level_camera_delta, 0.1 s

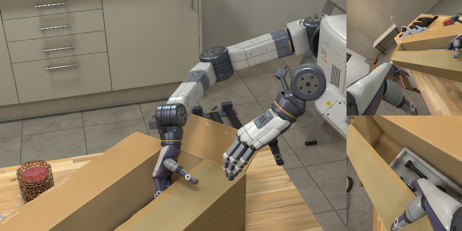R -32 967 1248, 50 48 -72, -73 69 -4, 96, tips 15 -12 123, 21 106 124, 4 106 125, -13 107 122, -28 104 102. L 140 722 1022, 0 100 0, 98 0 20, 96, tips 15 12 123, 21 -106 124, 4 -106 125, -13 -107 122, -28 -104 102. Camera 1183, -2 50 87, 100 5 0

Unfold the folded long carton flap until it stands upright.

R504485497500501500500t500500500 L500500500
